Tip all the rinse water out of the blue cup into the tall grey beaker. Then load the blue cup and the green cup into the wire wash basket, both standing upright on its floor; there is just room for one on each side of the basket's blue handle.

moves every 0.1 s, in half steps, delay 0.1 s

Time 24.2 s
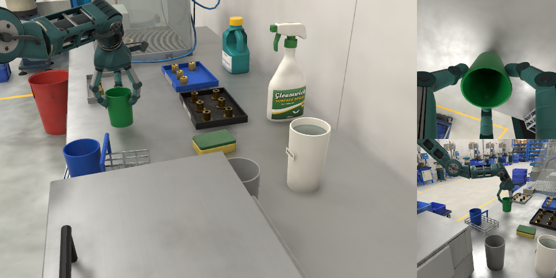C530 R440603490498600508515508402062t500461652i534519652m466519652e409543412

R524434416499482503500
R526444407499482503500
R529452403498482501500
R528460401498480501500
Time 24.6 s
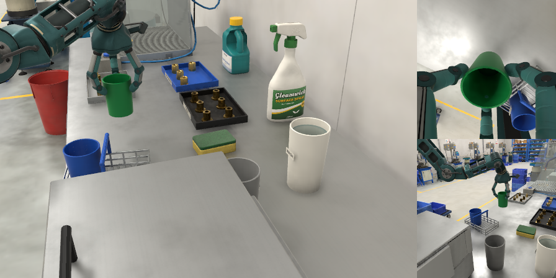C530 R446587471497600509529509405062t500461652i534519652m466519652e411549400

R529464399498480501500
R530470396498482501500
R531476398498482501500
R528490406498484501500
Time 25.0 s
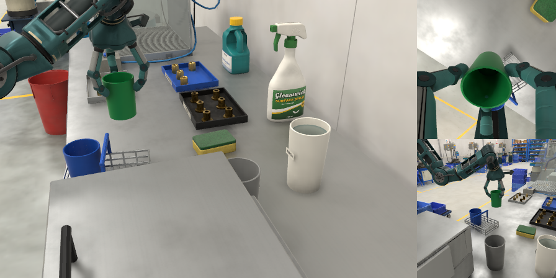C530 R452580449496600508542509410062t500461652i534519652m466519652e414551391

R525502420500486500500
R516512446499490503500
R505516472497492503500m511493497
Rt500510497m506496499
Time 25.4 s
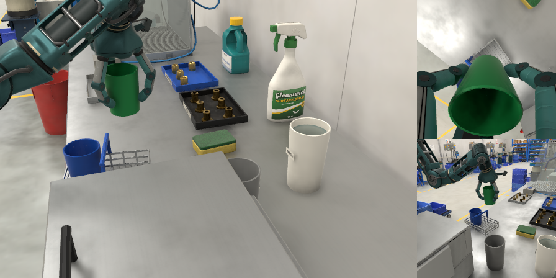C530 R456581435495600508550509414055t500463652i532518652m471517651e415552386

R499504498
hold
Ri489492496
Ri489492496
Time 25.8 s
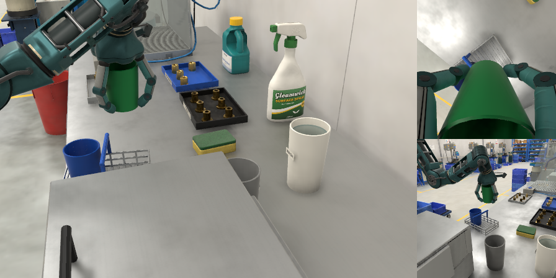C530 R456582434494600507551509415056t500463652i532518652m470517652e415552385

R499500503i489492496
R495502515499500498500i489492496m508495497
R488504533i489492496
R480514561497502497500i489492496
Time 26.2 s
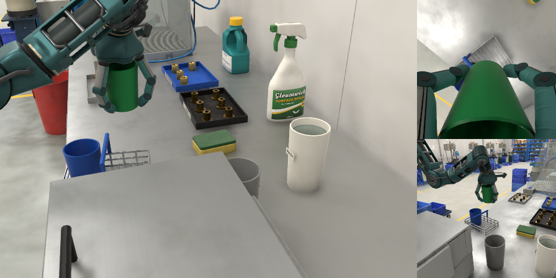C530 R456582435495600506551508415056t500463652i532518652m470517652e415552386

R471528581497502497500i489491496m507495498
R470548589497500497500i489491496
R473564585497502497500i489491496
R476580571498502494500i489491496
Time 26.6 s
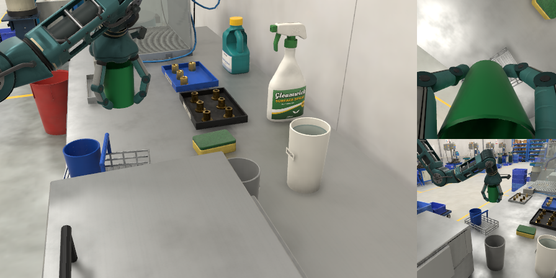C530 R450590453496600503551504414055t500463652i532518652m471517651e412550395

R480594556498502494500i489491496
R488602538498502494500i490490496
R491600525498502496500i490490496
R495586513498500496500i490490496
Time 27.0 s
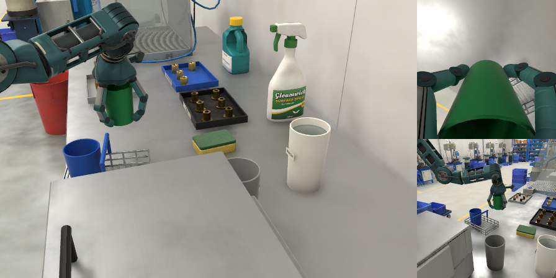C530 R446607463499600500550500413055t500463652i532518652m471517651e411549399

R500568506i490490496
R501548502501500497500i490490496
R499532498i490490496
R500516500i490489496
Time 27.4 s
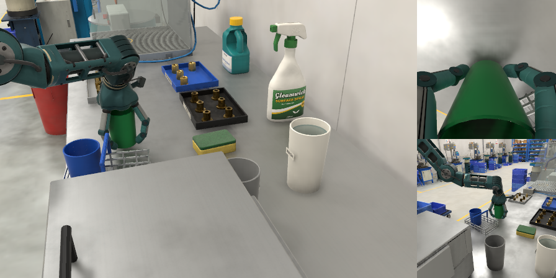C530 R446624465501600499549498413055t500463652i532518652m471517651e412547402

R502508499i490489496m507496498
Ri490489496
Rt500509498i490489496m506496498
Ri490489496m506496498
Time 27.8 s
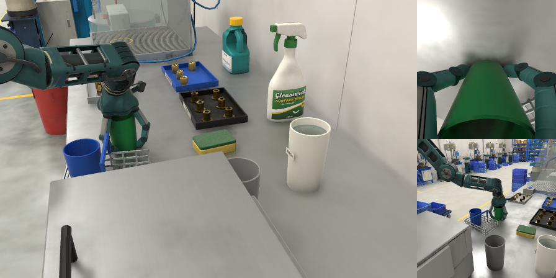C530 R446625465501600499549499413055t500463652i532518652m470517651e413547403

Ri490489496m506496498
Rt500507498i492492497m505497498
Rt500502499i497497499m502499499
Rt500499500i501500500m499500500
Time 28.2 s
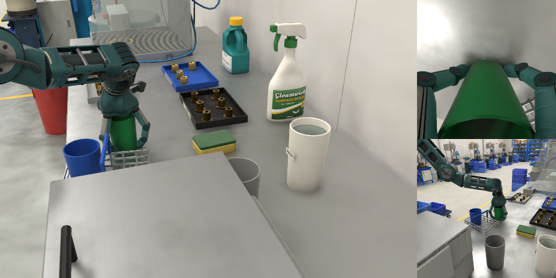C530 R446625465501600499549499413056t500463652i532518652m470517651e413547402

Rt500499500i501501500m499501500
Rt500498500i501501500m498501500
Rt500497500i502501500m498501500
Rt500493500i505503500m494504500
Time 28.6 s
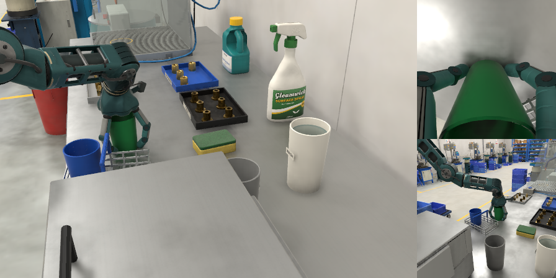C530 R446625465501600499549499413060t500461652i534520652m469518651e413547402

Rt500486501i511506500m489507501
Rt500484501i513507500m489506501
Rt500486501
Rt500491500i503502500m496502500
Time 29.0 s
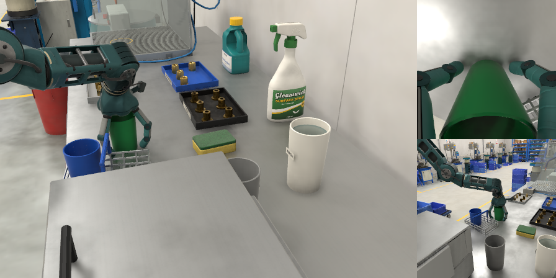C530 R446625465501600499549499413084t500448652i544525652m459524652e413547402

Ri499499501
Rt500503500
Rt500505500i498499500
Rt500506500
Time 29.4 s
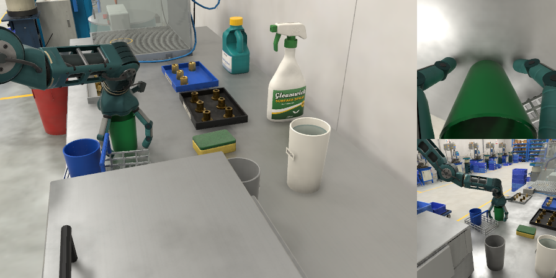C530 R446625465501600499549499413089t500444652i545526653m457525652e413547403

Rt500501500m501500500
Rt500505500i493496500m506496500
Rt500509500i488493499m511494499
hold
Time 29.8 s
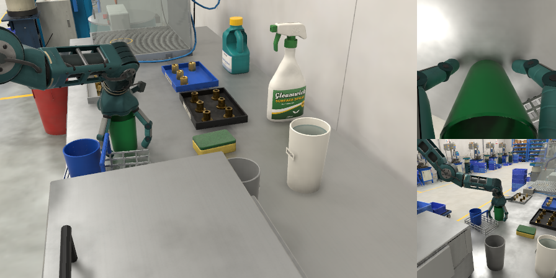C530 R446625465501600499549499413083t500448652i542524652m459524652e413547403

Ri496498500m503498500
R500502500t500496500i509505501m491505501
Rt500494500
R500500500t500493500
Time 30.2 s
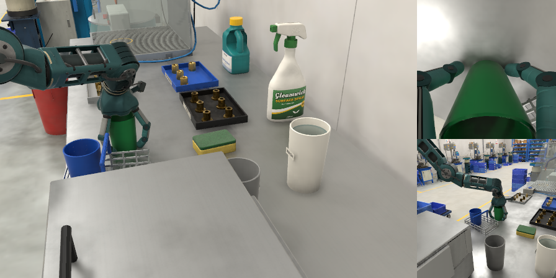C530 R446625465501600499549499413074t500453652i538522652m462522652e413547402

R500496500t500497500i505503500m494503500
R500488500501500502500t500500501m496502500
R501474502503500503500t500501500i501501500m498501500
R503462501506500504500m500500501
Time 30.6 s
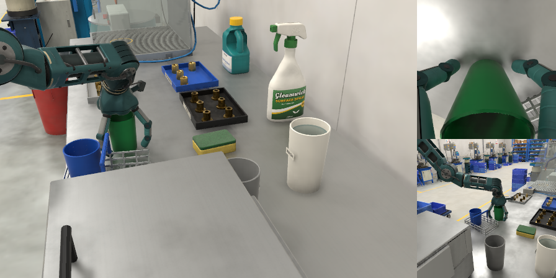C530 R446623465500600500549500413087t500448653i544526653m455526652e412547402

R502456499506500504500m501500500
R500458500506500504500
R500460500506500504500
R500466500504500505500
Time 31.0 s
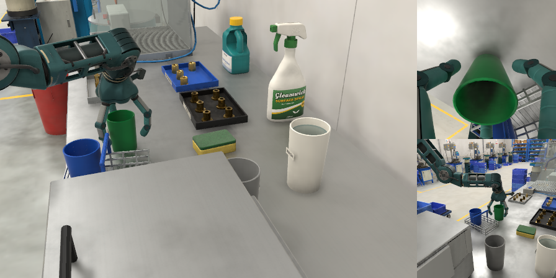C530 R446615465498600504549504413086t500449652i545526653m456526652e411549399

R500476500502500504500
R503486501501500502500
R503494501501500502500
R500498500
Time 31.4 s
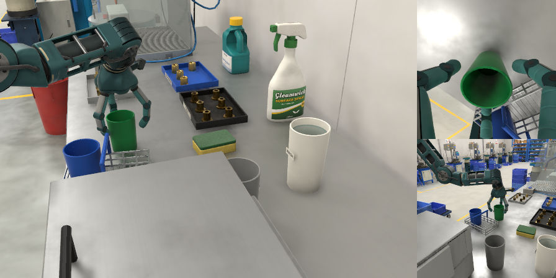C530 R446610465495600506549508413086t500449652i545526653m456526652e412549399

hold
hold
Rt500503500i498499500m502499500
R499500498t500505500i496498500m504497500
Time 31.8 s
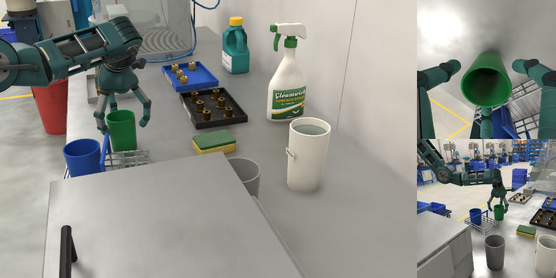C530 R446610465495600506549508413086t500449652i545526653m456526652e412549398

Rt500505500
Rt500505500i496497500m504498500
Rt500505500i496497500m504498500
Rt500505500i496497500m504498500
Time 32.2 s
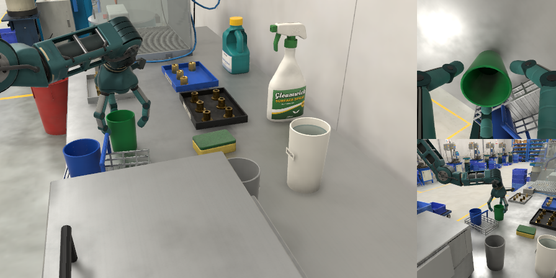C530 R446610465495600506549508413076t500455652i540523653m460523652e412549398

Rt500505500i496497500m504498500
Rt500505500i495497500m504498500
Rt500505500m504498500
Rt500501500i499499500m504498500
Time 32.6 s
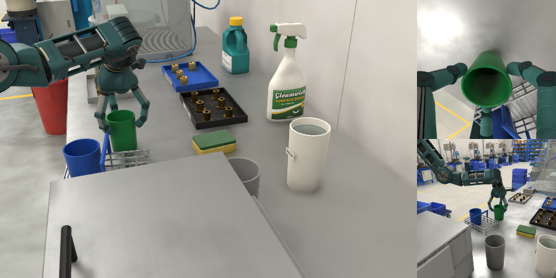C530 R446610465495600506549508413066t500460652i536521653m464521652e412549398

Rt500499500m504498500
Rt500503499i496497499
R500498500t500509498i490494497m508496498
R500486500t500513497i485491496m512493496
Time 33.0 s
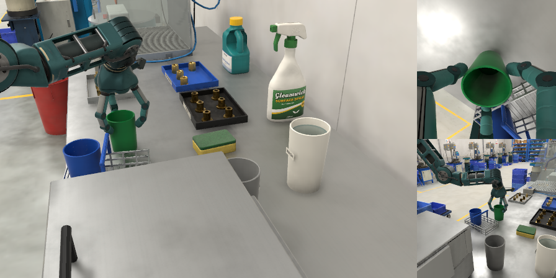C530 R446610465495600506549508413064t500460652i536521653m466520653e412549398

R500468500t500513497i485491496m514492496
R501442497i485491496
R503418492m513493496
R506406484
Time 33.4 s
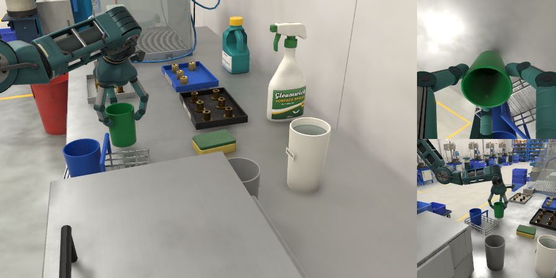C530 R446603465495600506549508413061t500462652i535520652m467519652e412549398

R509406475
R514416455
R521430437
R528458421500500500500
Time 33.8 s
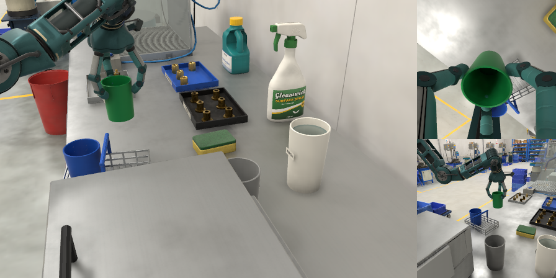C530 R448583459495600507549508413061t500462652i535520652m467519652e414549397

R533484413
R530508416
R523520430
R512520452
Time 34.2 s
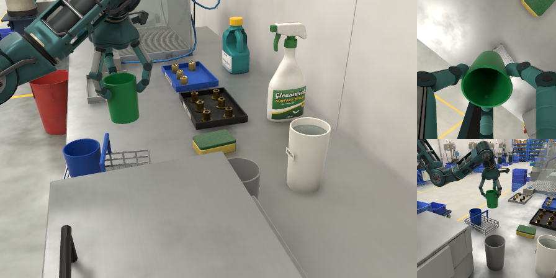C530 R455579439496600507549509413061t500462652i535520652m467519652e415551387

R507514471498498501500i486490496
Ri486490496
R501502497i486490496
R500500500i486490496
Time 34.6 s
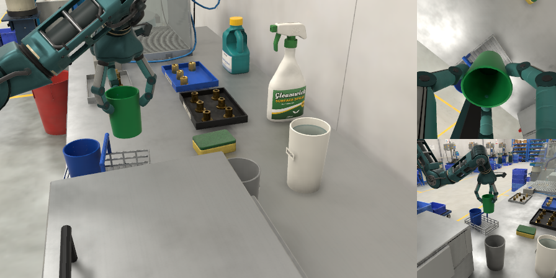C530 R456582434495600507550508414061t500462652i535520652m467519652e415552385

Ri486490496
R500502500i486490496
R500512500i486490496
R500526500i486490496
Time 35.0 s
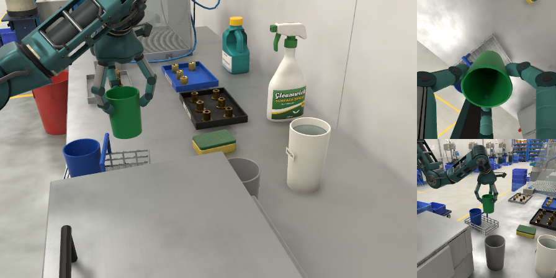C530 R456582434495600507550508414061t500462652i535520652m467519652e415552385

R500544500i486490496
R500556500i486490496
R500560500499500498500i486490496
R500560500i486489496
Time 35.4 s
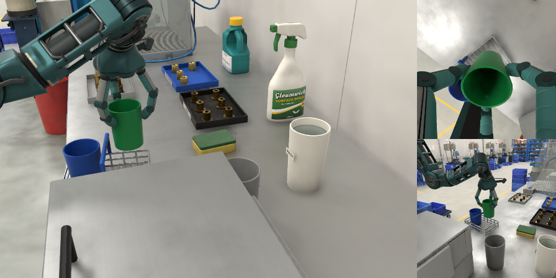C530 R456591434495600506550508414061t500462652i535520652m467519652e413553384

R498558501i486489496
R499556498i486489496
R500546500500500500500i487489496
R500536500i487489496
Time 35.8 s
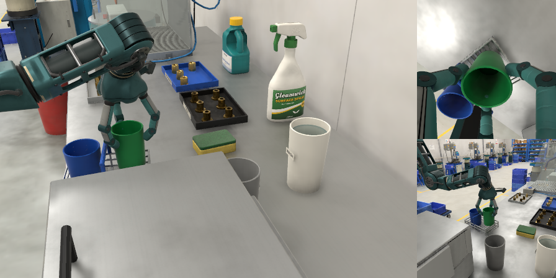C530 R456603434495600506550507414061t500462652i535520652m467519652e411554383

R500522500i487489496
R500514500i487489496
Ri487489496
Ri487489496
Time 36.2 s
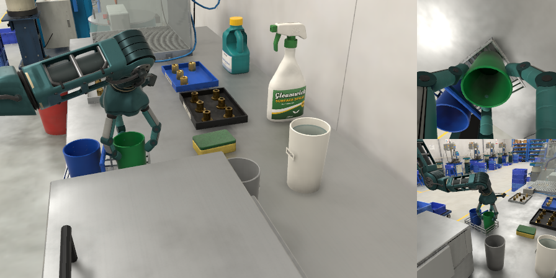C530 R456609434495600506550507414061t500462652i535520652m467519652e410554383

Ri487489496
Ri487489496
Rt500509498i490491497m509494497
Rt500503499i497497499m503498499
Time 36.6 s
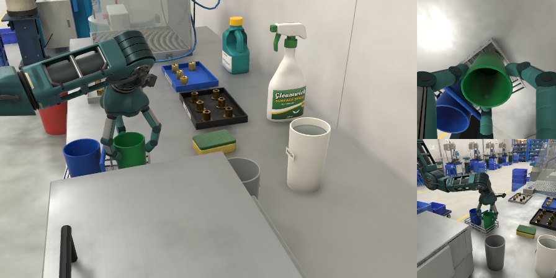C530 R456609434495600506550508414061t500462652i535520652m467519652e410554383

Rt500499500i501500500m499500500
Rt500499500i501501500
Rt500498500i501501500m499501500
Rt500498500i502501500m498501500
